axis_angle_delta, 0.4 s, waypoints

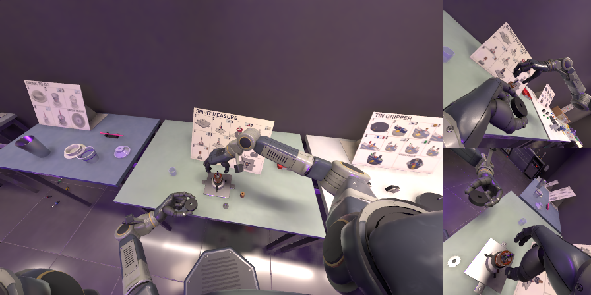R 463 -47 147, 0 0 -100, 26 96 0, 58, tips 15 10 125, 24 84 126, 6 83 125, -10 41 66, -21 39 59. L 331 79 135, -21 -98 0, -98 21 0, 28, tips 15 -17 124, 15 -74 125, 7 -45 62, -10 -43 56, -22 -42 50. Base. Head -9 50. Camera 109 -12 730, 64 -10 -76, -15 -99 0

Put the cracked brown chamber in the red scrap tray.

right position: -0.1 0.0 -4.7; gripper: 4.3; thumb: 0.0 0.7 0.0; index: 0.0 -0.7 0.0; middle: 0.1 -0.9 0.0; ring: 0.0 0.0 0.0; little: 0.0 0.0 0.0
left position: 0.0 0.0 0.0; gripper: 1.3; thumb: 0.1 -1.8 -0.3; index: 0.2 1.7 -0.3; middle: 0.0 0.1 0.1; ring: 0.0 0.0 0.0; little: 0.0 0.0 0.0
base: 0.0 0.0 0.0
head: -0.1 0.0
